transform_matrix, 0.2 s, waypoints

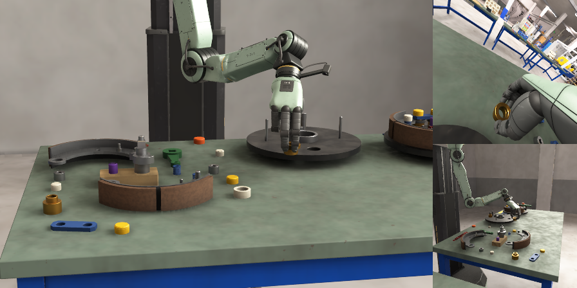R 483 315 906, 1 0 -100, 99 -16 1, 39, tips 20 26 149, 31 85 150, 8 85 150, -14 52 68. Base. Camera 2167 189 1349, -97 -4 -26, -4 100 0
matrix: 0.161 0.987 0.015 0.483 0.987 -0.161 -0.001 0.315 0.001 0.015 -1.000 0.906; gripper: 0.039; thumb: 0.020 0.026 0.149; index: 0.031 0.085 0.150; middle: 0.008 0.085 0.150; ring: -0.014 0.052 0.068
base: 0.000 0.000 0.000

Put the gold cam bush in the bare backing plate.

matrix: 0.156 0.988 0.004 0.429 0.988 -0.156 -0.002 0.349 -0.001 0.005 -1.000 0.911; gripper: 0.025; thumb: 0.021 0.047 0.144; index: 0.029 0.073 0.147; middle: 0.008 0.074 0.147
